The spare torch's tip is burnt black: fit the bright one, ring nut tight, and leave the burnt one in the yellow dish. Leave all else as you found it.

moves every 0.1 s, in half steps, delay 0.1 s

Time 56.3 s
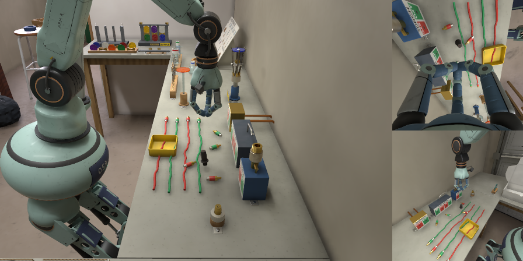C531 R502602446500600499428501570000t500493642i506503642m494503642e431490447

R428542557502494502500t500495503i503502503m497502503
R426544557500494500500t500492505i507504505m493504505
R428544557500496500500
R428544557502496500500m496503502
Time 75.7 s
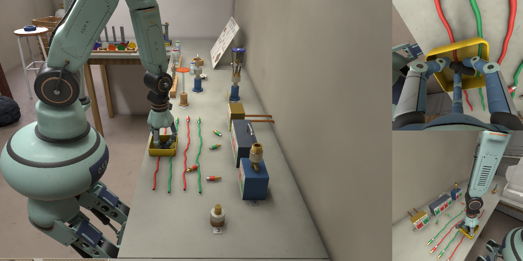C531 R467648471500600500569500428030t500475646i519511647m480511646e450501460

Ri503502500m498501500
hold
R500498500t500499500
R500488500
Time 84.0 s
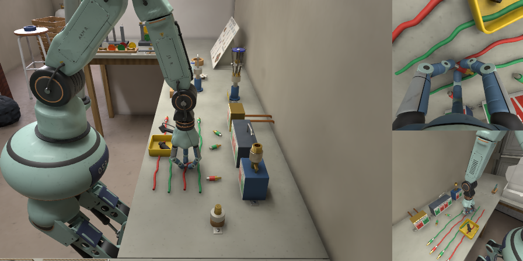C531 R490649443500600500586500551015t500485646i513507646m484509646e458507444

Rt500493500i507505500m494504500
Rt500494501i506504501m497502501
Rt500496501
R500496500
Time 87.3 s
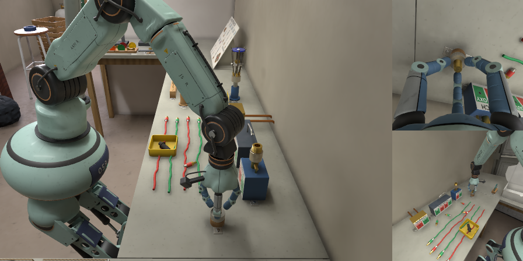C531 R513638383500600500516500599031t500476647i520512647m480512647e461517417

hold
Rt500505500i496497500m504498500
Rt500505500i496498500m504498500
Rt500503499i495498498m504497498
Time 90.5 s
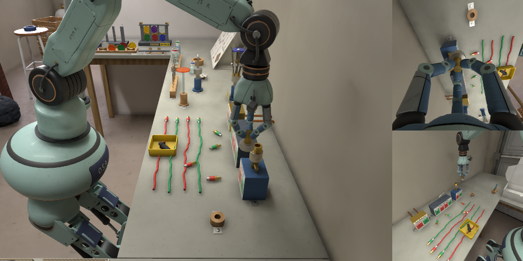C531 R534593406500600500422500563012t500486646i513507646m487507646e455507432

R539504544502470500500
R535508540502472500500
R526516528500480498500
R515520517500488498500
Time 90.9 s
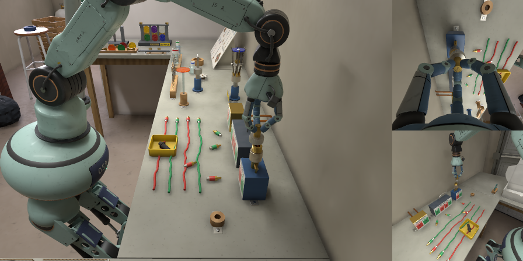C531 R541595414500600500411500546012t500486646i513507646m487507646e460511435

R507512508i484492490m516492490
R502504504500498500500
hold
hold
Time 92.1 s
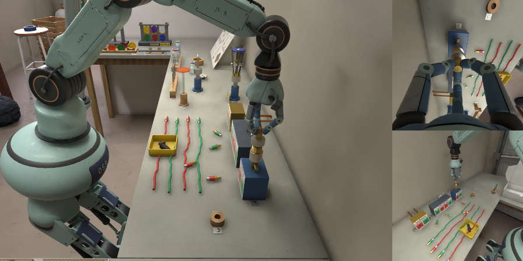C531 R542597415500600500410500544012t500486646i513507645m487507645e461511435

R500506500
R500504500
hold
hold
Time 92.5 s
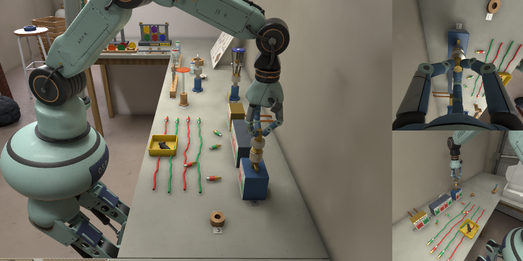C531 R542599415500600500410500544012t500486646i513507645m487507645e462512435

hold
R500510500
R500518500
R500514500t500512494i483493490
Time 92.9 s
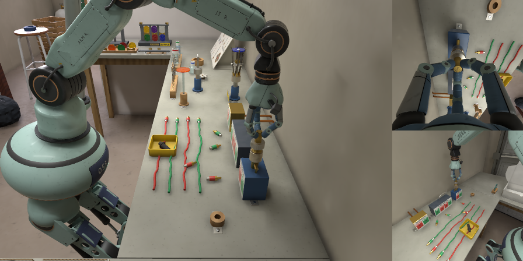C531 R542601415500600500410500544012t500486645i513507645m487507645e462512435

hold
hold
hold
R500500500t500506497i491496495m509495495
Rt500499500i500499500m501500500
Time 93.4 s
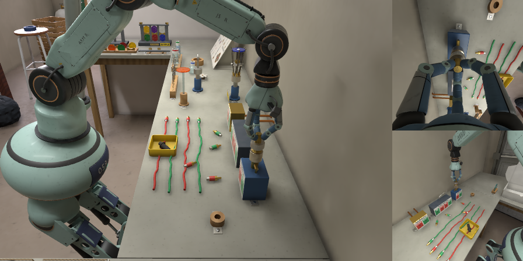C531 R542602415500600500410500544012t500486646i512507646m487507646e462512435

Rt500498500i502501500m498501500
R500498500t500496500i503502500m497502500
Rt500490500i509506500m491505500
Rt500484500i514508500m486509500
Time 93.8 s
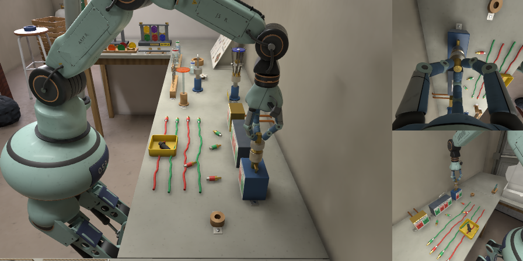C531 R542601415500600500410500544022t500480646i517510646m483509646e462512435

Rt500487501i512507501m489507501
hold
hold
Rt500499500m499501500
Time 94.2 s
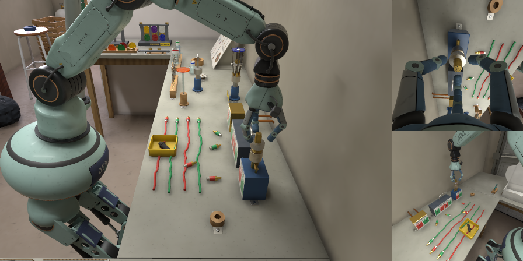C531 R542601415500600500410500544049t500467647i528516647m472517647e462512435

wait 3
R500504500
R500512500
R500520500
R500526500
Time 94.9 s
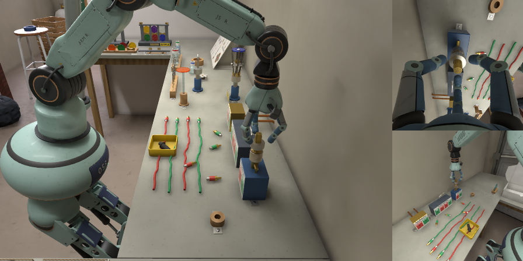C531 R542604415500600500410500544049t500467647i528516647m472517647e463513435

R500528500
R500522500
hold
hold
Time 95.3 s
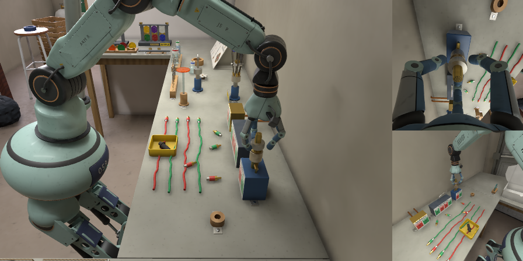C531 R542608415500600500410500544049t500467647i528516647m472517647e464514434

hold
Rt500505500i496497500m504497500
hold
Rt500505500i495497500m504497500
Rt500505500i495498500m504498500
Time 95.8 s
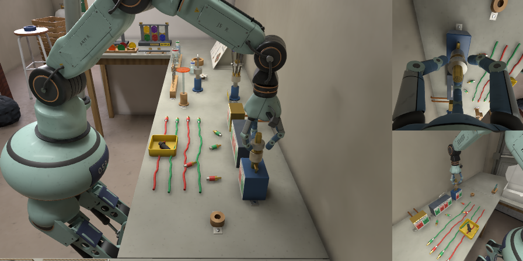C531 R542608415500600500410500544041t500472647i525514647m475514647e464514434

Rt500503499i496498499m504498499
Rt500513495i483490492m517490492
Rt500503499i495497498m505497498
Rt500508498i490494496m510494496
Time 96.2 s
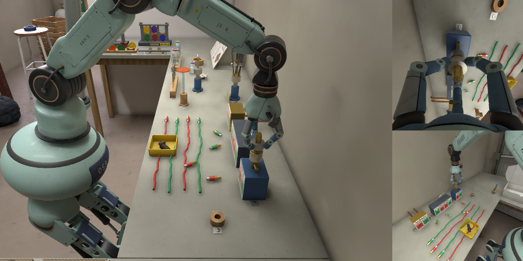C531 R542608415500600500410500544032t500476646i521512646m478512646e464514434

Rt500514495i483490492m517490492
Rt500515493i481489490m519489490
R500500498500506500500t500514494i482490491m518490491
R500502498500518500500t500512495i484491492m516491493
R500502500500544500500t500511496m515490493
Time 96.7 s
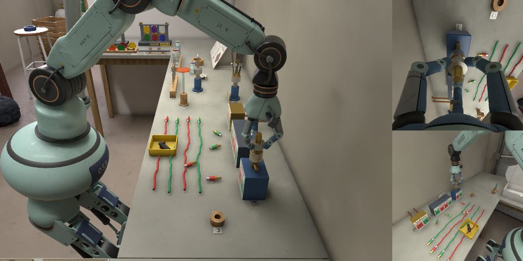C531 R542608415500600500413500549031t500477646i520512646m479513646e464514434

R500502500500578500500t500512495i483490492m516489492
R500502500500600500500t500513494i482490491m517489491
R502502500500606502500t500512495m517489492
R502502500500608502500i483491492m516489492
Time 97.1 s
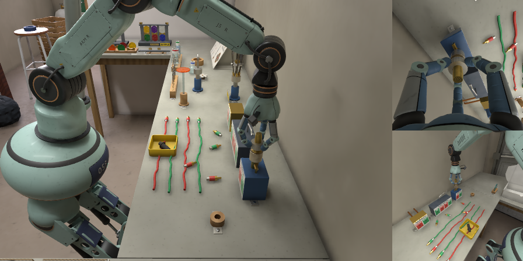C531 R542608415500600500464500593031t500477646i520512646m479513646e464514434

R502502500500610500500
R502502498500608500500
R502502498500608500500
R502502500500608500500
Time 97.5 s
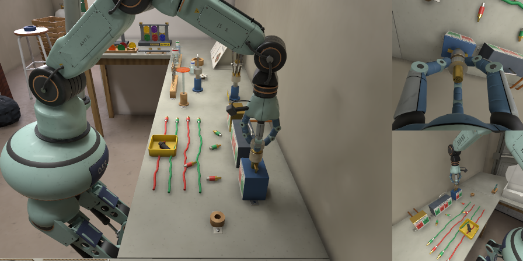C531 R542608415500600500543500590031t500477646i521512646m480513646e464515434

R502502500500610500500t500511495i483492492m514490493
R502502498500608500500
R502502498500608500500
R502500498500608500500t500513495i481491491m515489492
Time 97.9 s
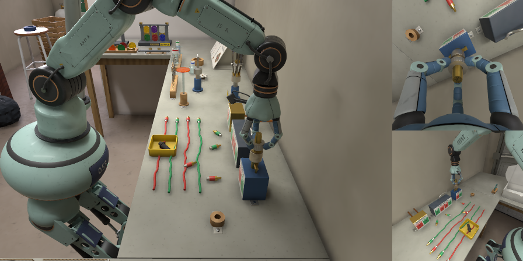C531 R542608415500600500596500529031t500477646i521511646m480512646e464515434

R502500498500610500500t500514494i480491490m516488491
R502502498500610500500m517488491
R502500498500608500500
R500500498500610498500m517489492
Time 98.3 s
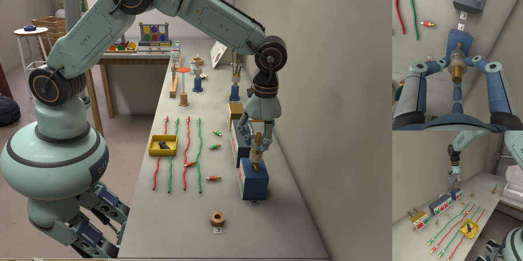C531 R542608415499600500587501450031t500476646i520511646m479512645e465515434

R500500498500610498500
R500500498500608500500
R500500498500608500500
R500500498500608500500
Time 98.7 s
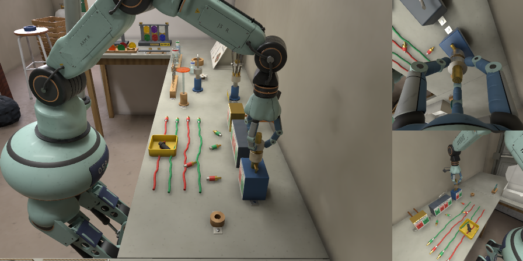C531 R542608415500600500522500402031t500476646i520511646m479512646e464515434

R500500498500608500500
R500500498500606500500i482491491m516490492
R500500498500608500500
R500500498500610500500
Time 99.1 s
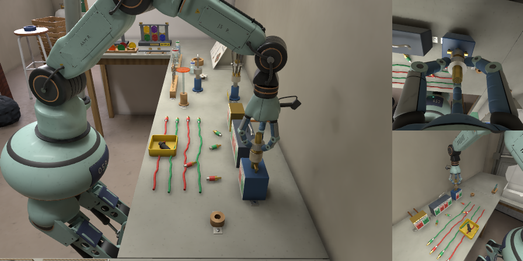C531 R542609415500600501443500418031t500476646i520511646m479511646e465515434

R500500498498608500500
R500500498498608500500t500513495i483492492
R500500500500606500500
R500500500500584500500
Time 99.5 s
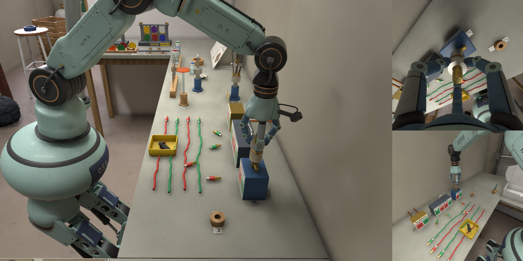C531 R542609415500600501401500485031t500476646i520512646m479511646e464515434

R500500500500542500500
hold
hold
R502500498498496500500t500509497i488493495m512493495
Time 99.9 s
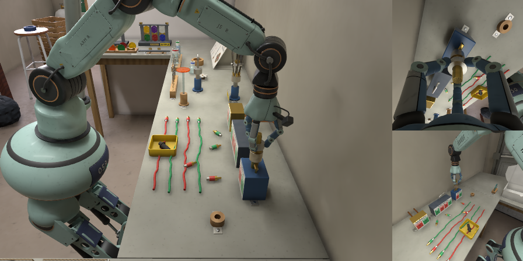C531 R542609415500600501400500504031t500477646i520512646m479512646e464515434

R502500498498490500500t500503499i496498499m504498499
R502500500500478500500t500499500i501500500m499500500
R500500500500464500500t500497500i503501500m498501500
R500500500500434500500t500495500i504501500m497502500
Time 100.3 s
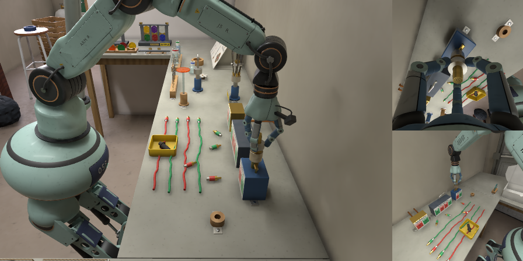C531 R542608415500600500401500487035t500475646i521513646m476512646e464515434

R500500500500406500500t500492500i508503500m495505500
R500500500500396500500i506503500m495505500
R500500500500396500500m497503500
R500500500500392500500
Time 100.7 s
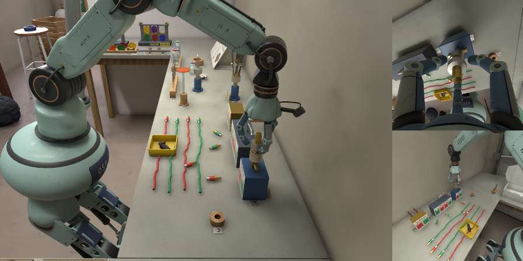C531 R542608415500600500436500423049t500467646i528516646m471517647e464515434

R500500500500392500500
R500500500500396500500
R500500500500394500500
R500500500500394500500
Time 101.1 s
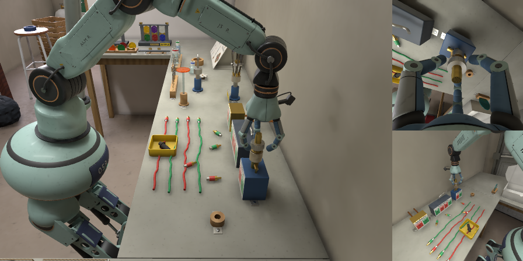C531 R542608415500600500513500401050t500467646i528516646m471517647e464515434

R500500500500394500500
R500500500500392500500
R500500500500394500500
R500500500500394500500
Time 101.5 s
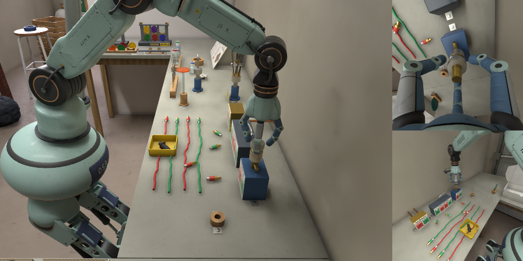C531 R542608415500600500581500441050t500467646i528516646m471517647e464515434

R500500500500396500500
R500500500500396500500
R500500500500394500500
R500500500500394500500
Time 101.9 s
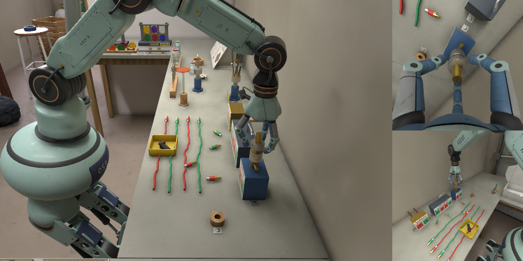C531 R542608415500600500598500518050t500467646i528516646m471517647e464514434

R500500500500396500500
R500500500500396500500
R500500500500394500500
R500500500500392500500
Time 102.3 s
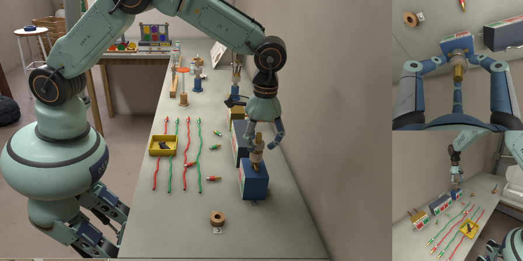C531 R542608415500600500555500584050t500467646i528516646m471517647e464515434

R500500500500394500500
R500500500500394500500
R500500500500394500500
R500500500500394500500
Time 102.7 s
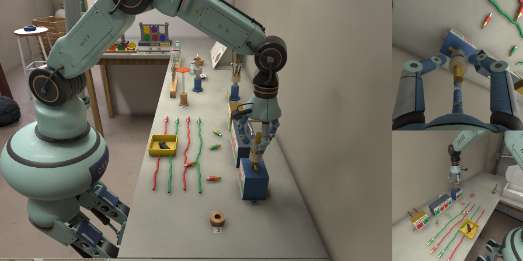C531 R542608415500600500477500597050t500467646i528516646m471517647e464515434

R500500500500394498500
R500500500500392498500
R500500500498400500500
R500500500498438500500
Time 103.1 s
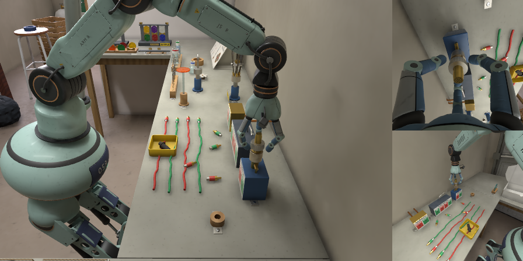C531 R542608415500600500415500553050t500467646i528516646m471517647e464515434

hold
hold
hold
Rt500509500i496498500m504497500
hold
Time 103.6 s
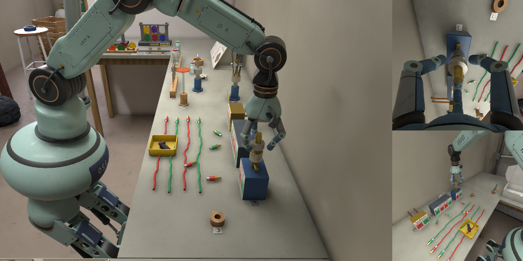C531 R542608415500600500410500544047t500469646i528516646m472516647e464514434

Rt500504500i496498500m504498500
Rt500502500i496497500m504498500
Ri496497500m504498500
Rt500500501i499499500m501499500
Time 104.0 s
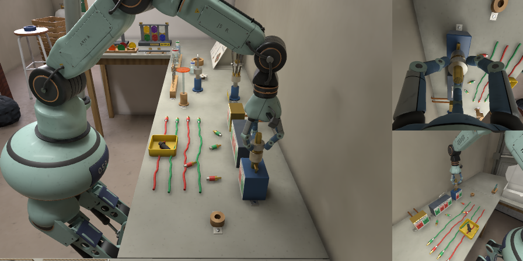C531 R542608415500600500410500544036t500475646i523513647m476514647e464514434

Rt500508498i490494496m510494496
Rt500515494i482490491m518489491
R500500500500524500500t500510496i488493494m513493494
R500498500500568500500i488493494m513493494
R500498500500600500500t500509496m513492494
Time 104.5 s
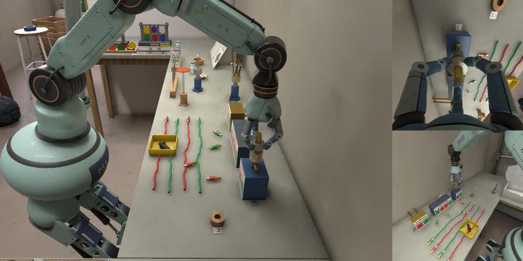C531 R542609415500600500418500557031t500477646i521511646m479513646e464515434

R502498500500608500500i486494494m513491494
R502498500500610500500t500510495i485493493m514490493
R502498500500610500500t500511495i483493492
R502498500500610500500m514489493
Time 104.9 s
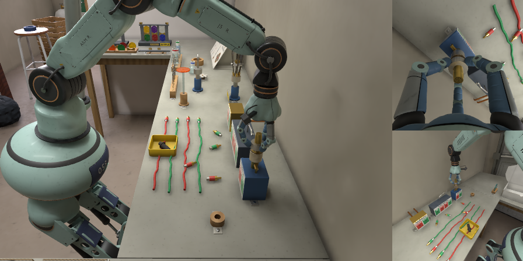C531 R542609415500600500486500599031t500477646i521511646m479513646e465515434

R502498500500608498500t500512494i482492491m515489492
R502498500500610498500i481492491
R502498500500610500500
R502498498500610500500t500514494i479492490m517488491
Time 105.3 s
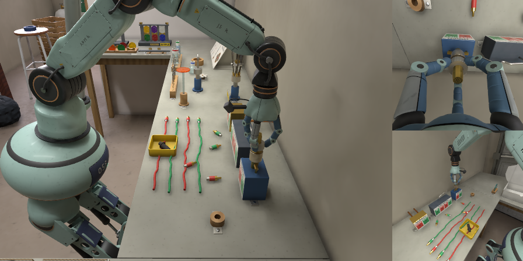C531 R542609415500600500564500577031t500477645i521511646m480513646e464515434

R502498498500610500500t500516493i478491489m519487490
R502496498500610500500i477491488m519487489
R502496498500612500500
R502496498500610500500
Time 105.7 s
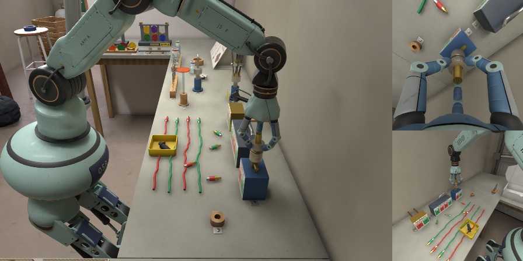C531 R542609415500600500600500504030t500477646i521511646m480512645e464515434

R502496498500610500500
R502496498500610500500
R502496498500610500500i478492489m518488490
R502496498500610500500
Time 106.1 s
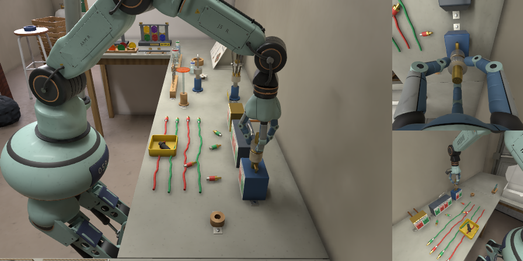C531 R542609415500600500570500429030t500477646i521510645m479511645e465515434

R502496496500610500500
R500496496500610500500i480492490m519489490
R500496498500612500500
R500496498500610500500t500516493i481493491m518490491
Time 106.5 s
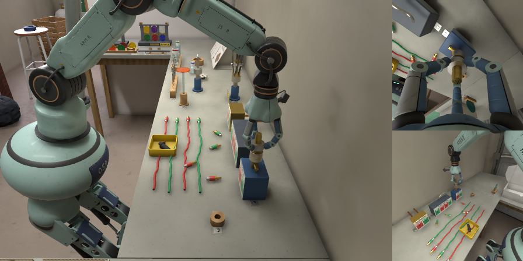C531 R542609415500600500494500400030t500476646i520511645m479511646e465515434

R500496498500610500500
R500496498498610500500t500515493i482493491m518490491
R500496498498610500500
R500496498500610500500i483493492m518491491
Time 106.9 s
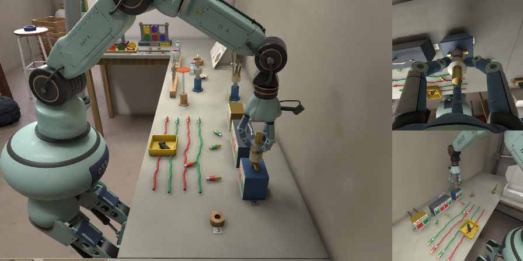C531 R542609415500600500422500437031t500477646i520511645m478511646e465515434

R500496498500612500500t500514494
R500496500500586500500
R500496500500540498500t500515494i482491491m519489490
hold
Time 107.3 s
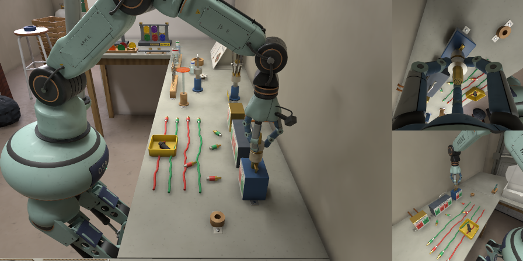C531 R542609415500600500400500502031t500477646i520512646m478512646e464515434

Rt500513494i483492491m518489491
Rt500510495i486494493m514491493
Rt500507497i490496496m510494496
Rt500505498i493497497m508495497
R500498500500496500500t500502499i497499499m503498499
